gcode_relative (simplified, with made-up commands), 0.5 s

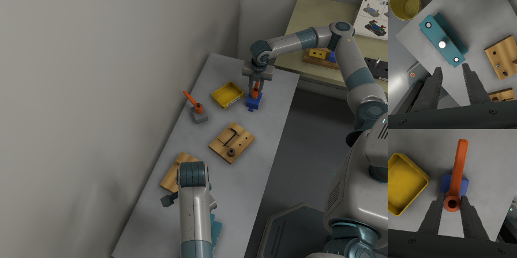R 517 -435 89, 0 0 -100, -100 -7 0, 31. L 519 241 321, 0 0 -100, 87 -50 0, 40. Camera 345 535 1370, 24 -46 -86, -93 -37 -6

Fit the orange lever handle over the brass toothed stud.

T1 G91 G1 X-0.2 Y0.5 Z-8.2 A0.0 B0.0 C0.0 S0.0
